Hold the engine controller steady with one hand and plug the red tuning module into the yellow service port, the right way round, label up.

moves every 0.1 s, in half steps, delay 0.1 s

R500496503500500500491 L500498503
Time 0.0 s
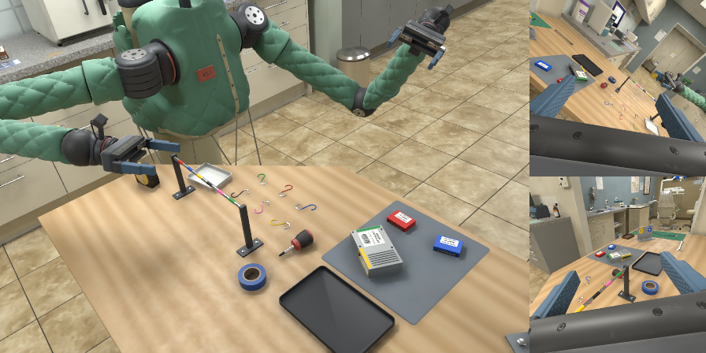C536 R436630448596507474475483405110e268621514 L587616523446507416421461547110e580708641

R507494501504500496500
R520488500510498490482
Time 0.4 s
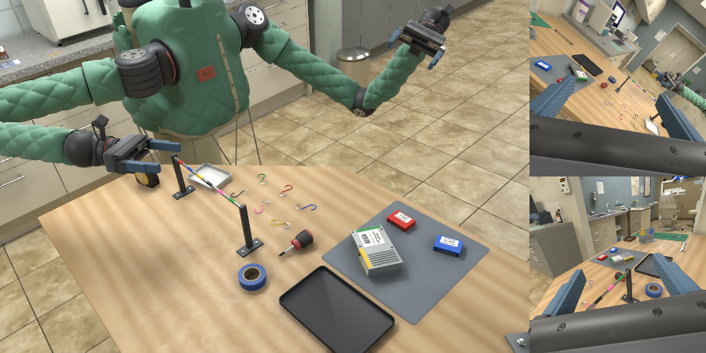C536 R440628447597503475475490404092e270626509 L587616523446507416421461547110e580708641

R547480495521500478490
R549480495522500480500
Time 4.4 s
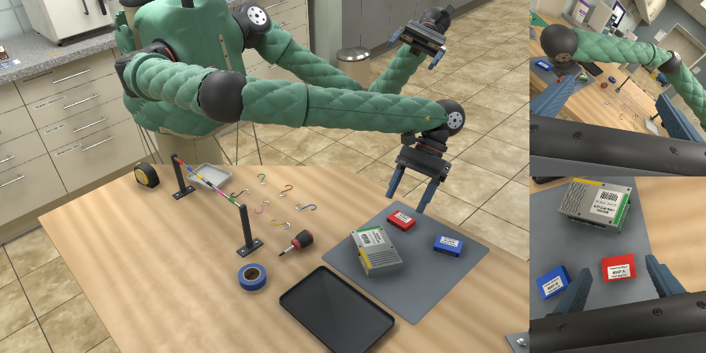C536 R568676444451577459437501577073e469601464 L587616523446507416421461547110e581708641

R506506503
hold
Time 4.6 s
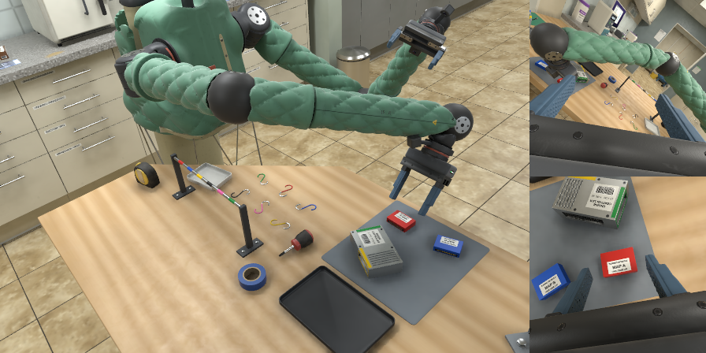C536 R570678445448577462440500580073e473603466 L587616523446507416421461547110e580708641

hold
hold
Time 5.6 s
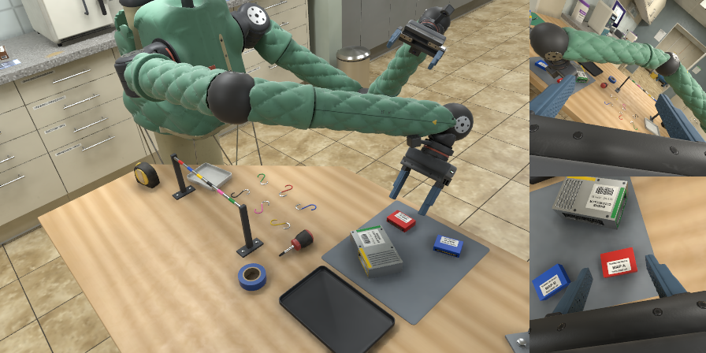C536 R569677445449577461440500580073e473603466 L587616523446507416421461547110e580708641

R490520493
R489530492
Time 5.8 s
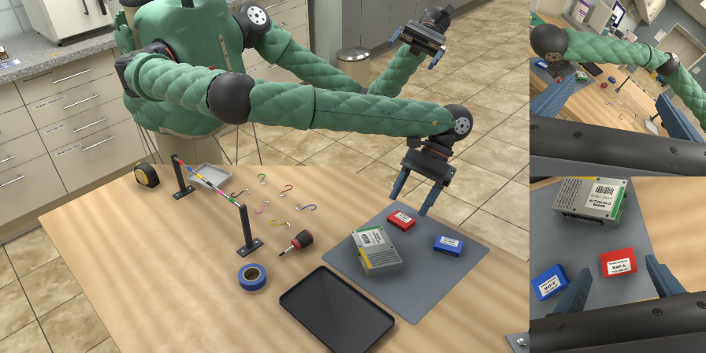C536 R569679444449576461440500580073e473604466 L587616523446507416421461547110e580708641

R491534495
R493528499
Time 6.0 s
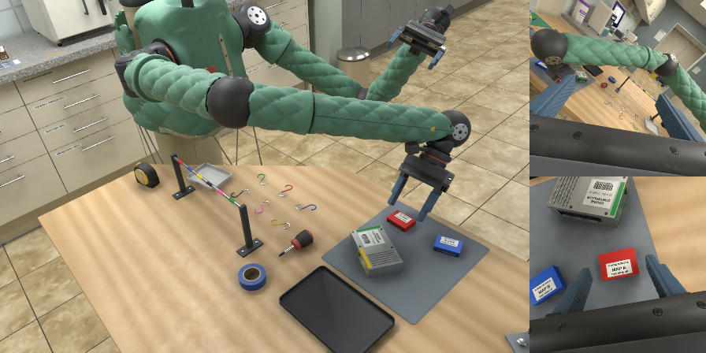C536 R568682444449577461440500580073e473605465 L587616523446507416421461547110e580708641

R494518500
R497506500
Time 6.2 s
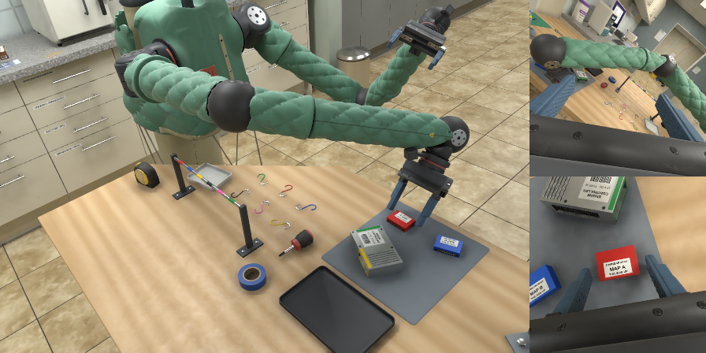C536 R568685443449577461440500580073e473608465 L587616523446507416421461547110e580708641

hold
hold
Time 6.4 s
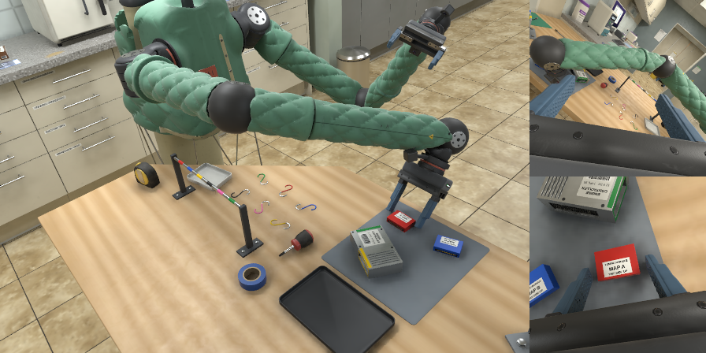C536 R568686443449577461440500580073e473608465 L587616523446507416421461547110e580708641

R496498501500500500468
hold
hold
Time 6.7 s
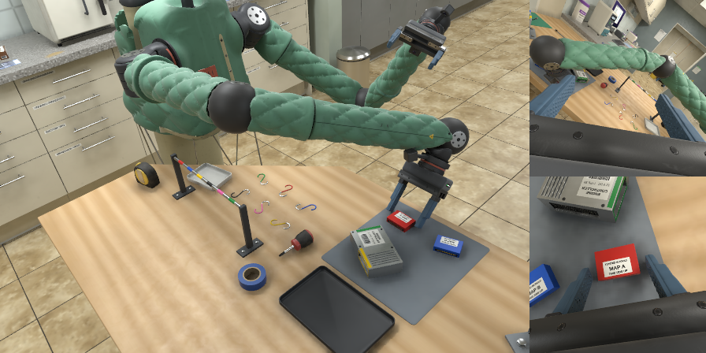C536 R568686443449576461440500580072e473608465 L587616523446507416421461547110e580708641

hold
hold
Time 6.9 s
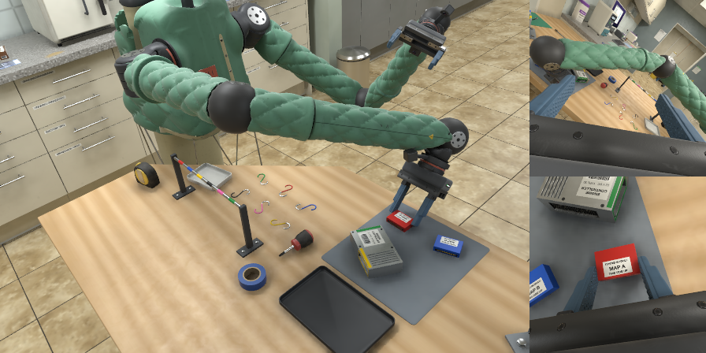C536 R568686443449576461440500580054e473608465 L587616523446507416421461547110e580708641

hold
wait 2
R499488499499496499500e516502512
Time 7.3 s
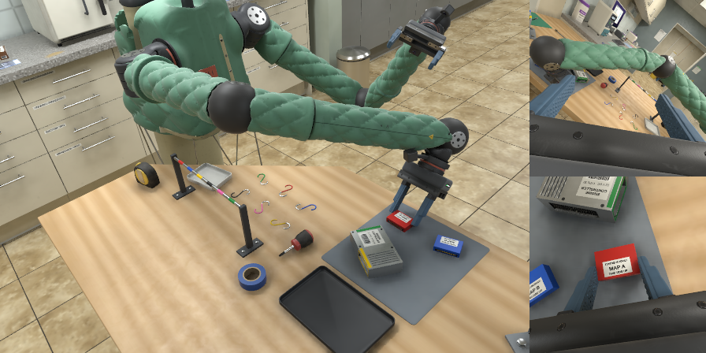C536 R568686443449576461440500580054e473608465 L587616523446507416421461547110e580708641

R501478496496490499500
R504472493490480496500
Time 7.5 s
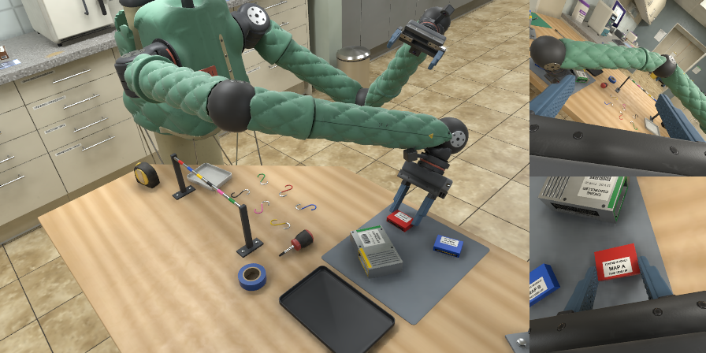C536 R568685443449576460438501579054e473607465 L587616523446507416421461547110e581708641

R507476490486470495500
R507478487483466495500
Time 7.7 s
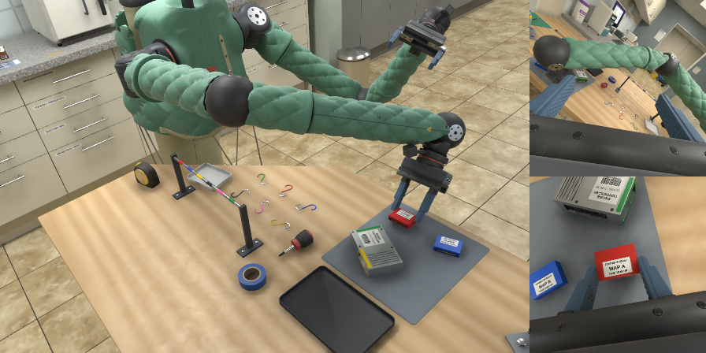C536 R569682442454575453432505574054e472604465 L587616523446507416421461547110e581708641

R507476487481464493500
R507478487484464493500e489476497
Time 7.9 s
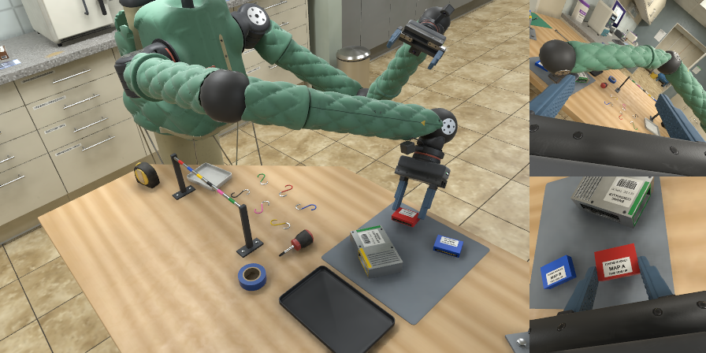C536 R570680441462573443424510564054e470601464 L587616523446507416421461547110e581708641

R507478487484464493500 L497498497
R504478487484464493500 L491502486506500500500
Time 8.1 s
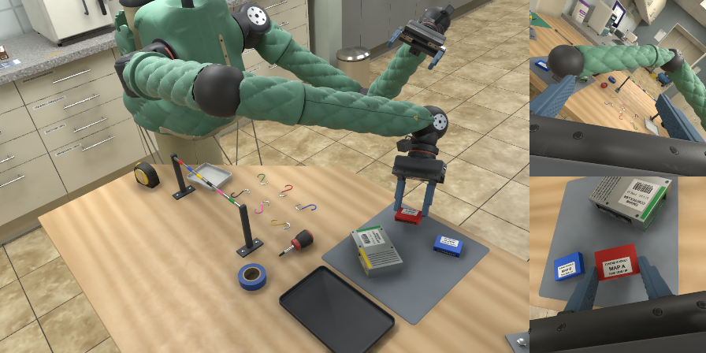C536 R571678439474569432415517550054e466595463 L587616523446507416421461547110e580708641

R501480487486462492500 L485508472511500500500
R500478486487462493500 L478512457517498500500
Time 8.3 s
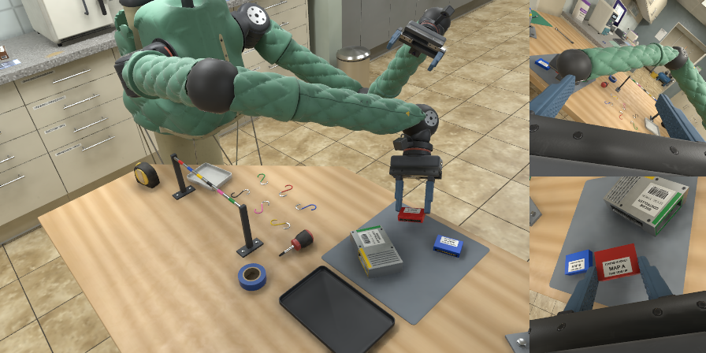C536 R572676438486566426409521537054e462592461 L586617520446510416421459546110e581707640

R498480487487464493500 L475518448521498501496
R498478487487462493500e467486485 L473520441523496500500
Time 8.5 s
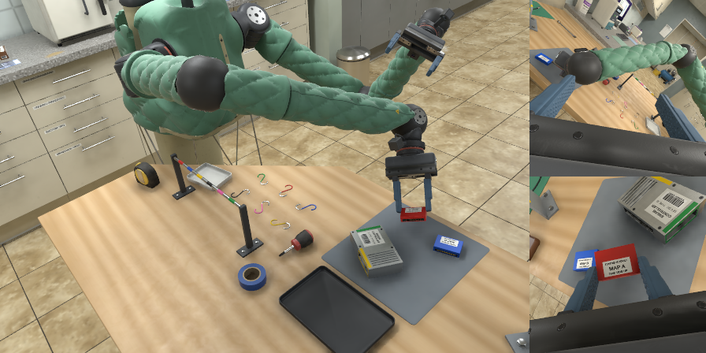C536 R572675437494563423407524527054e460591460 L584619516447514417421457543110e582705639

R497482489489462492500e466488484 L475520443523496500492
R496478487489462492500 L473520441523496500500
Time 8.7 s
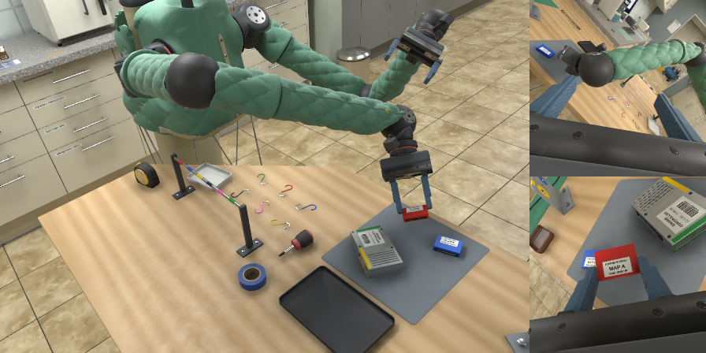C536 R572673436506560420405527513054e455588458 L582621510448521418420453539102e584702637

R493480487490462493500 L473520441521494498495e506474456
R491482486490462493500e446510470 L473522441521494495500e505476455
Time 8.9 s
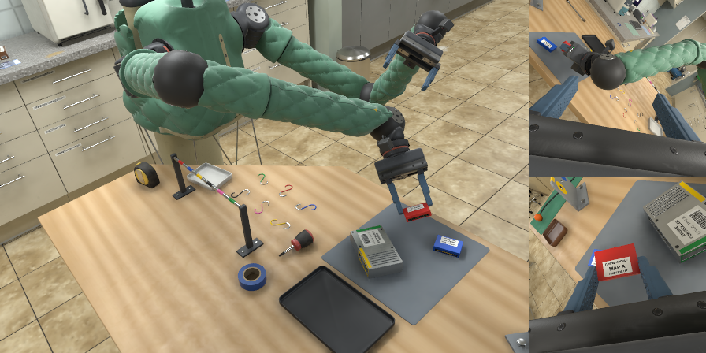C536 R572671434521555419405530496054e447585455 L579624503449529419420450533097e585698632

R490482487490462493500e434536459 L473520441521494495496
R487484488491460495500e430540458 L475522440521492495500
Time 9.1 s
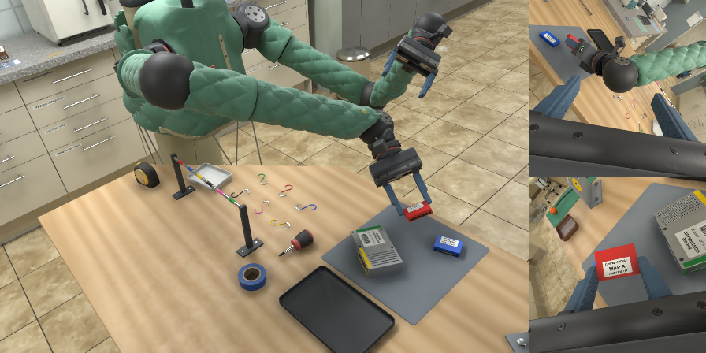C536 R571669433533552421407532482054e440586451 L577627497451536420418449527093e586695628

R484486485491460495500e430524466 L475522440521492495500
R484482485493460493500 L475522443520492494500
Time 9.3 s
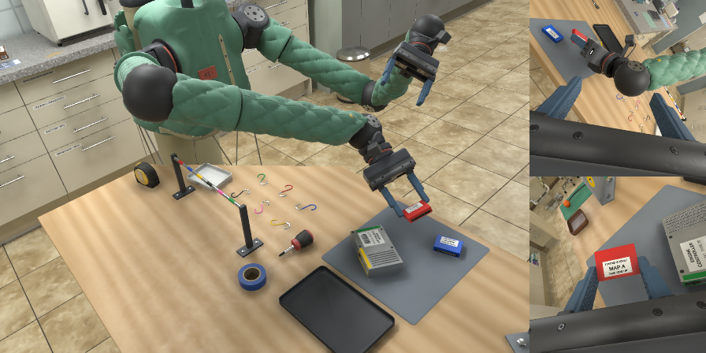C536 R570668432542550424410532471054e436588449 L575629492453541422417449522093e586694626

R483484486493460493500 L475520445517492494500
R480484486493460493500 L476522444515492493500
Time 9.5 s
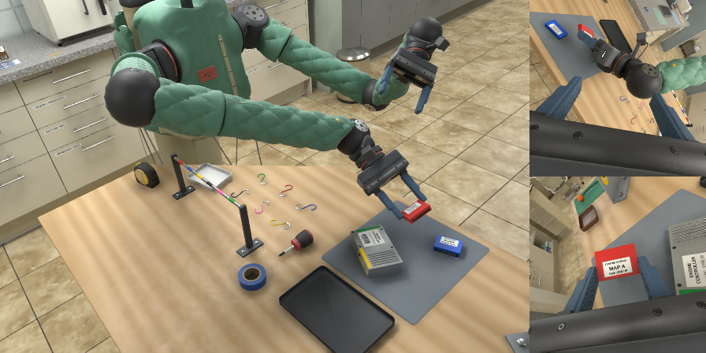C536 R568667430553547430415533458054e428588446 L572631486456547423416449517093e587691621

R477488486494460494500 L479524444515492493500
R476488488494460497500 L478522442517492491500
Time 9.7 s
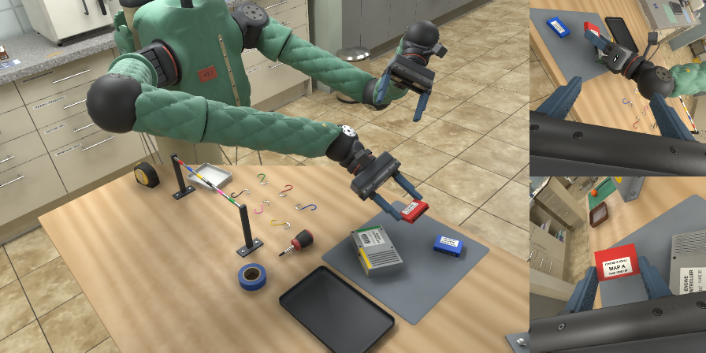C536 R566666428566544439425534443054e415590443 L569635478460554425414451511093e587686615

R474490486494460497500 L479522444514492491500
R471490486494460497500e435516487 L479522447513492490500
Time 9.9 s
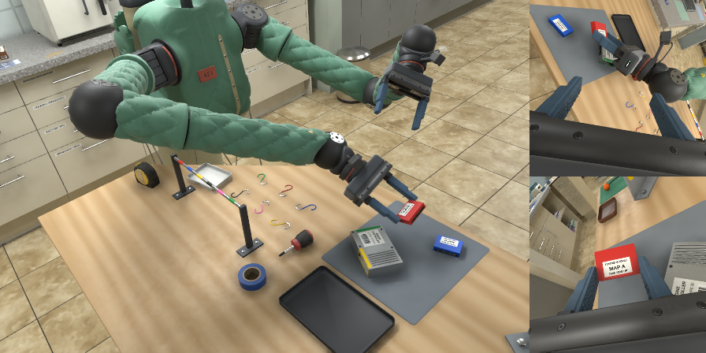C536 R563665427574542448434533433054e407591441 L567637472464559428412453506093e587683610

R469490486494460497500 L479526447513492490500
R467490485496460499500 L479524447511492488500e482482447
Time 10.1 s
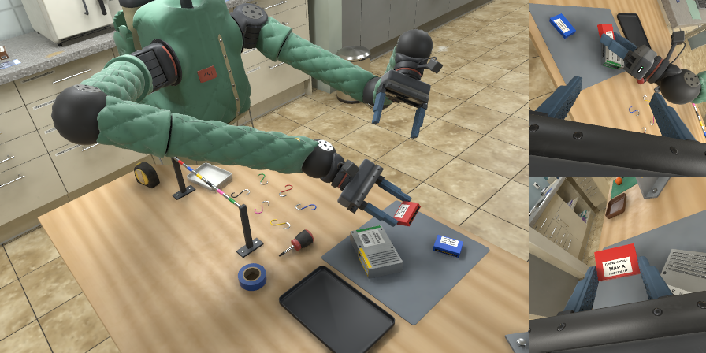C536 R561665426580541455442532426054e403592441 L565639468467562429411455502093e586682608

R464492485497460500500 L482526447511492488500e479486447
R461494482496458501500 L481524445508492489500
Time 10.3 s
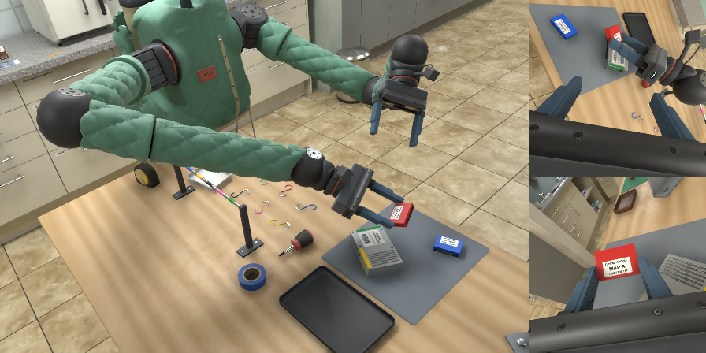C536 R558664424585540466453531418054e395592440 L563642462472566431409459498093e585680603

R459498485496460501500 L481524448508492489500
R456496483497460503500 L481526448507492487500
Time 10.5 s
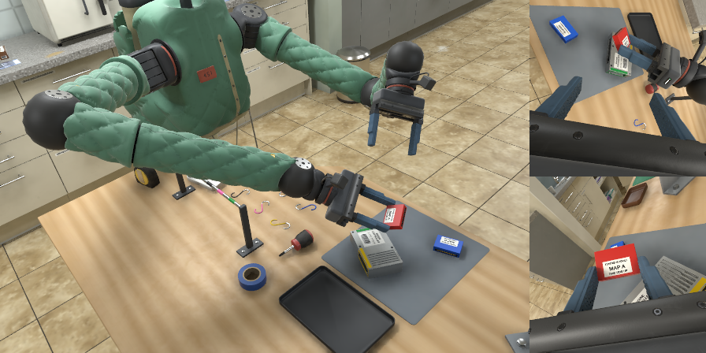C536 R554664422589540479465530411054e389592440 L561645456476570432407463494093e583678598

R452500481497460506500 L481526448507494487500
R450502480495460509500 L481528448504494487500
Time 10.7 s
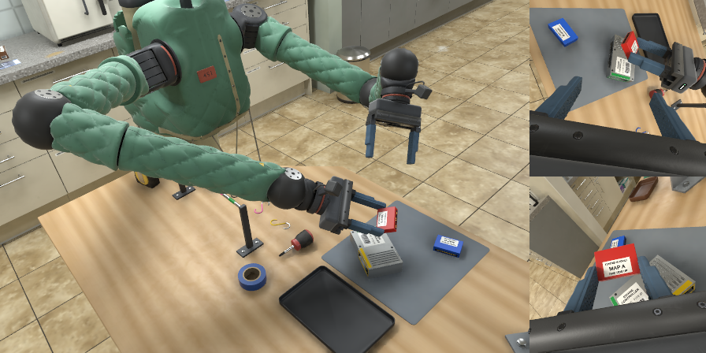C536 R549664420591541491478529407054e383592440 L559648450481572434406467491093e581676594

R447506480493462510500 L482528447504494487500
R446508478492464511500e500498500 L483528448503494486500
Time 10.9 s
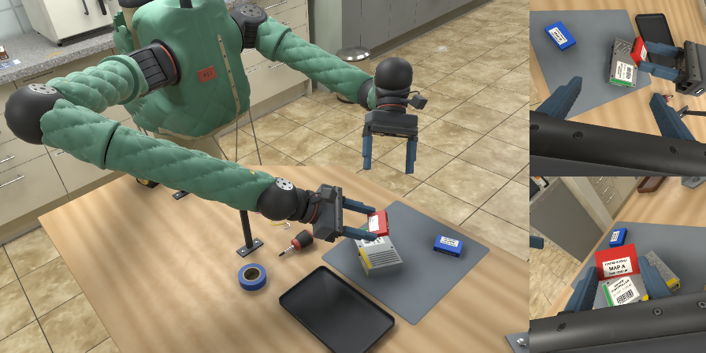C536 R544665418590543503491526404054e381589441 L557652444486574435405471489093e580675590

R443514476492464514500e499514496 L482528449501494484500
R441522474489466517500e503520494 L481532451500496486500
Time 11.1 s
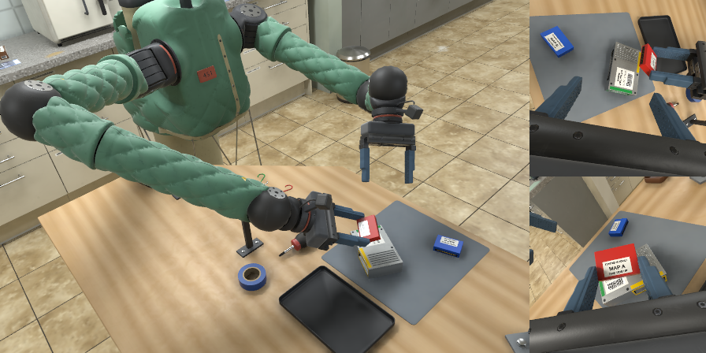C536 R538666416587547513502523403054e379587442 L556655439491576435404476486093e577673585

R443528473485470522500e508518494 L481530448500496486500
R451534476481478526500e518510495 L482530449498496484500
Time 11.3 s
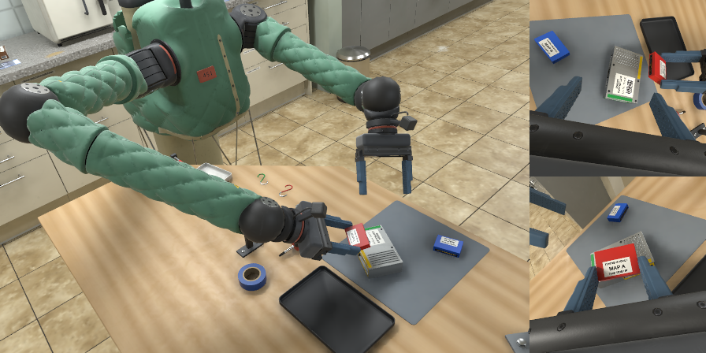C536 R530670412580555522514518403054e376588442 L553660432496576435403482485093e574672580

R460536478477486527500e528502497 L483528451497496486500
R477536486475494526500e537492499 L482532452495498485500
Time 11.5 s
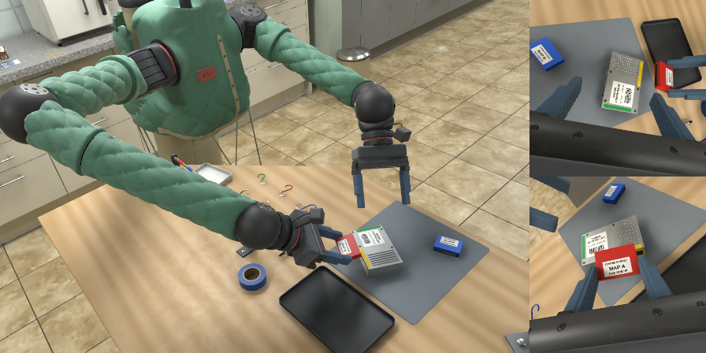C536 R527673410575562523518514403054e376588442 L552662427500576435402487484093e572671578

R490532490475498523500e547486500 L483532451495498485500
R503524497481502517500e550488500 L482528455494498486500
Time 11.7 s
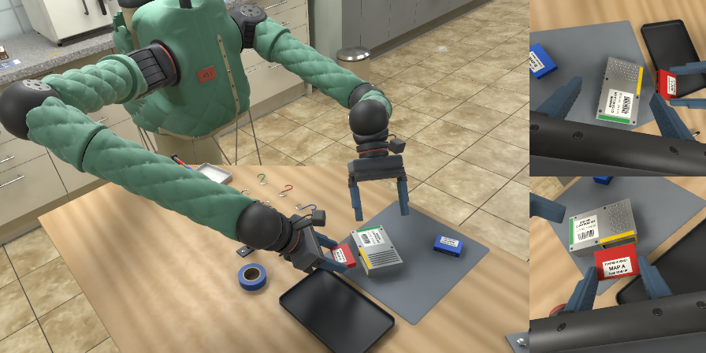C536 R525678408569570518519507402054e378586442 L550666422505575434402492483093e570671575

R508518500486502512500e548496499 L485526461496500487500
R516512504493502507500e542514493 L487520471496500490500
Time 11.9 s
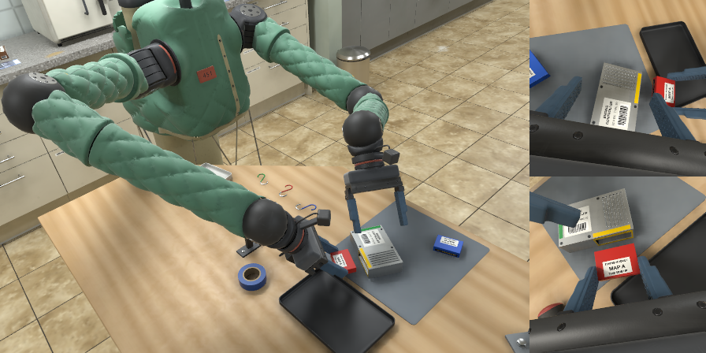C536 R525680407565575513518502402054e381584443 L548669417509574433402496483093e567671572

R517508505e534524491 L491512480496500493500
R511502505e525526491 L496506490
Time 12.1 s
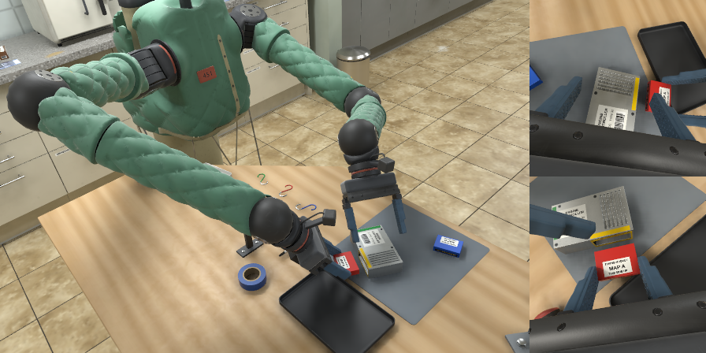C536 R527682407563576512517501402054e384583443 L547671414511572432401499483093e565671570

R506496506
hold
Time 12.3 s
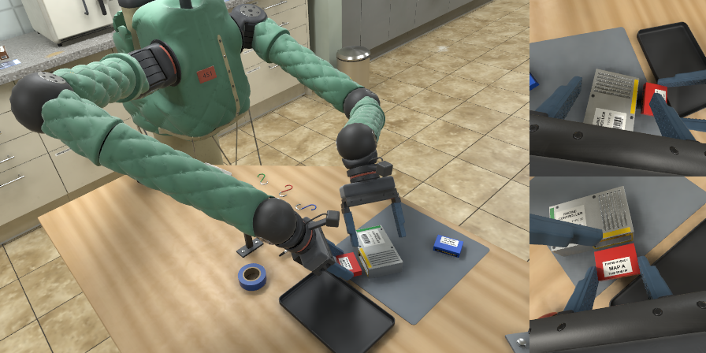C536 R528683407563577512517501401054e385583443 L547672413511572432401500483093e564672569

hold
hold
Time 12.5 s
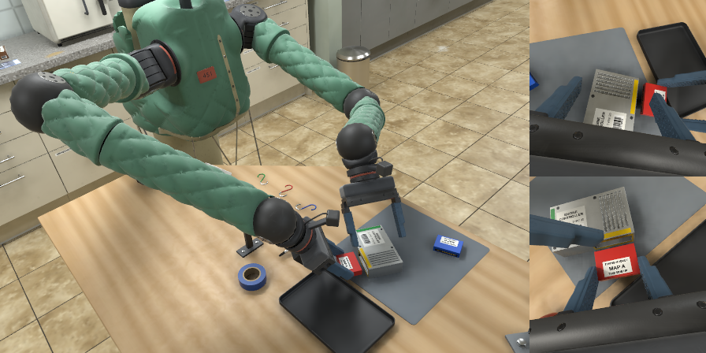C536 R528682408563576512517501401054e385583443 L547672413511572431401500483093e564672569

hold
R501494504 L499496504
R503494506 L500494506
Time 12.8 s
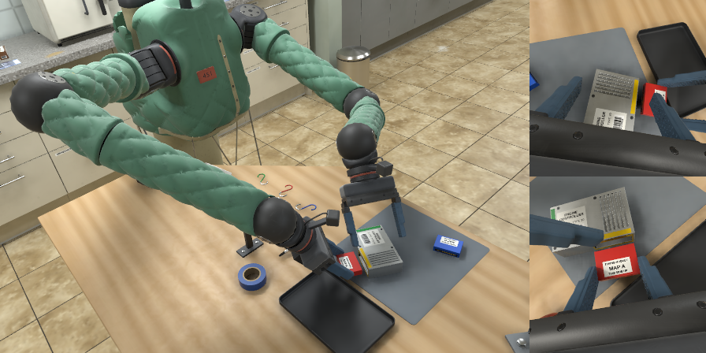C536 R528682408563576512517501401054e386583443 L547672413511572431401499483093e564672569

hold
hold
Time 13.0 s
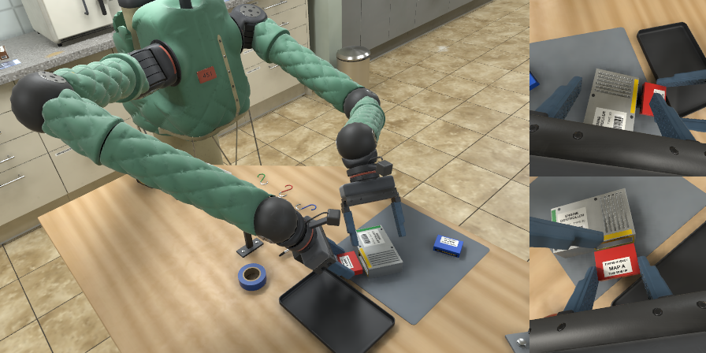C536 R528682408563576512517501401054e386583443 L547672413511572431401499483093e564672569

hold
R500498503 L499506496501500499500
R503502503e513530490 L500516492
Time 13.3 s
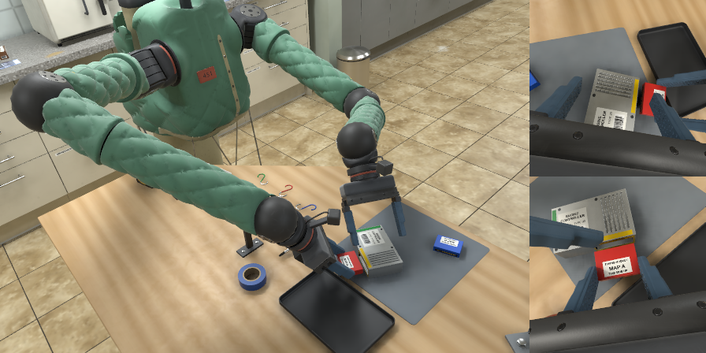C536 R528682408563576512517501401054e386583443 L547672413511572431401500483093e564672569

R504504504497500500500e512538487 L500526492
R501506504e510540487 L503530494
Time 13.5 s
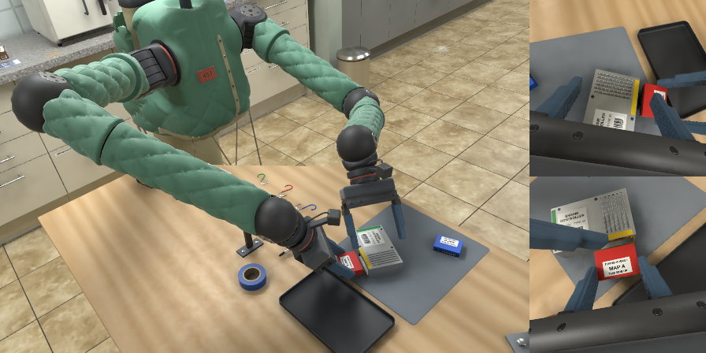C536 R529683408563576512517501401054e386585442 L547674412512572432401500483093e563672568

R503502506e510534490 L501524499
Re510532490 L501516501
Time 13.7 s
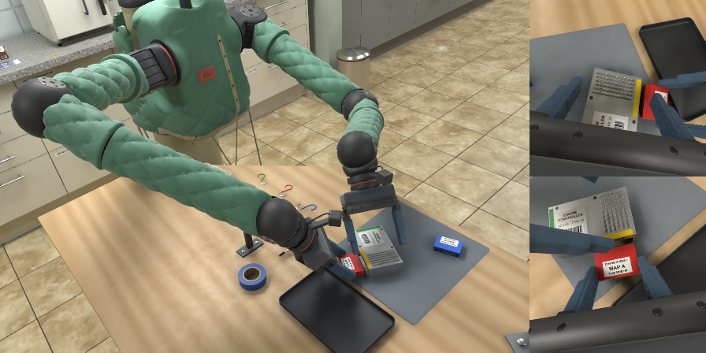C536 R529684408563577511517500402054e385586442 L547677411512572432401500483093e563673568

hold
hold
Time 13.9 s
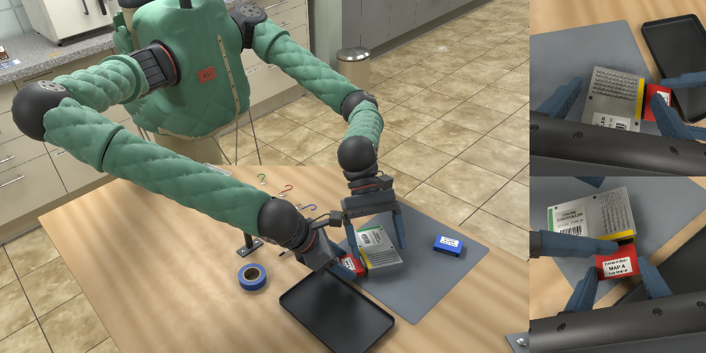C536 R529684408563577511517500401054e385588441 L547680411512572432401500483093e562674569

hold
L500496503499500499468
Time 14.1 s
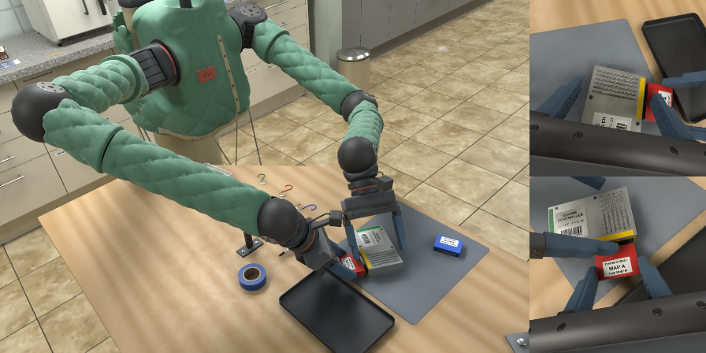C536 R529684408563577511517500401054e385588441 L547680411512572432401500483093e562674569

hold
L499498504500500500500
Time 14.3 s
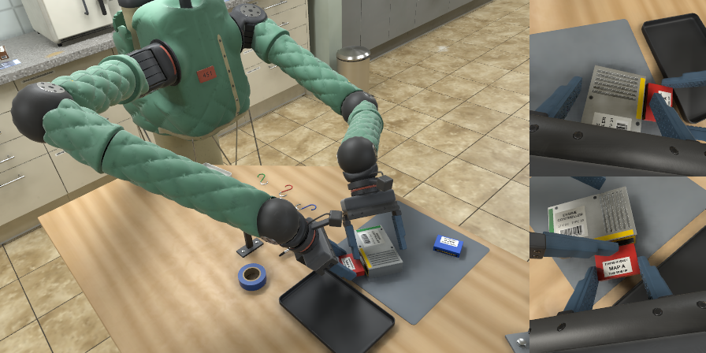C536 R529684408563577511517500401054e385588441 L547680411512572432401501483093e562674569

hold
hold
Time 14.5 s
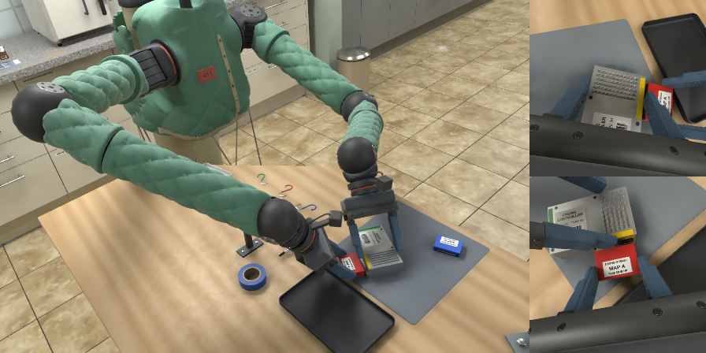C536 R529684408563577511517500401054e385588441 L547680411512572432401501483075e562674569

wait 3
R504496504
R507496504501500499500e514532491
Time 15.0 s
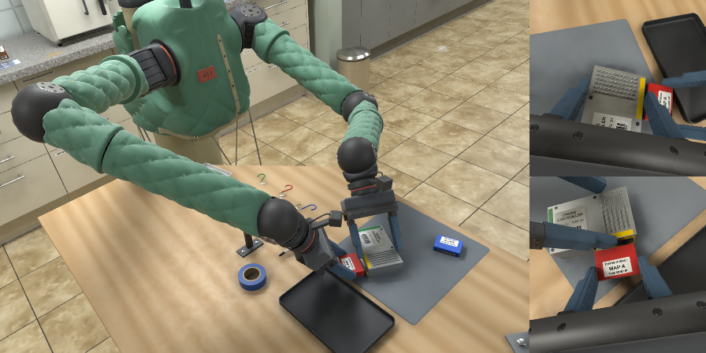C536 R529684408563577511517500401054e385588441 L547680411512572432401501483075e562674569

R507496504e513538490 L500496503
R504496504e510536490
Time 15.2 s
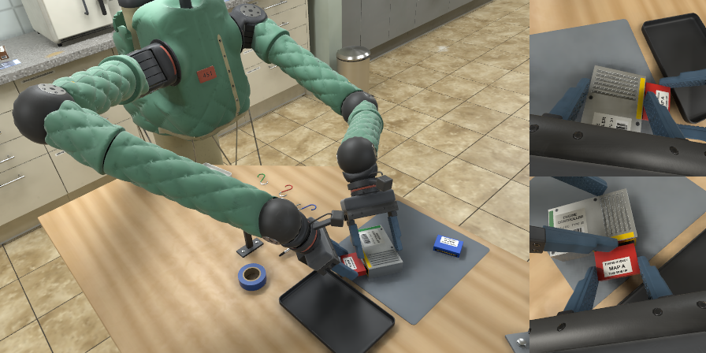C536 R530684409564576511517500401054e385589441 L547680411512572432401501483075e562674569

R507494504e515534490
R509496505e517532491
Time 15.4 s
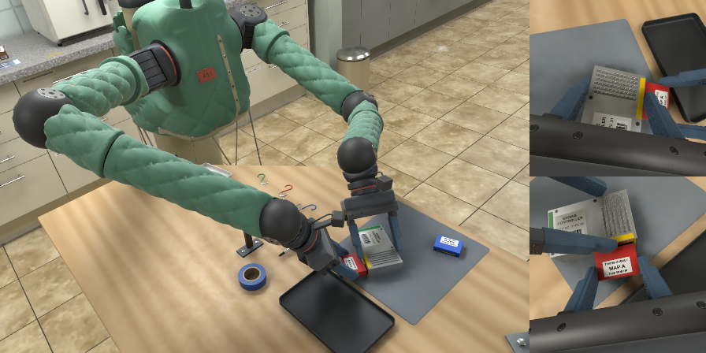C536 R531684409564576512517501401054e384591440 L547680411512572432401501483075e562675569

R510496507e517534491
R509496505e518528493
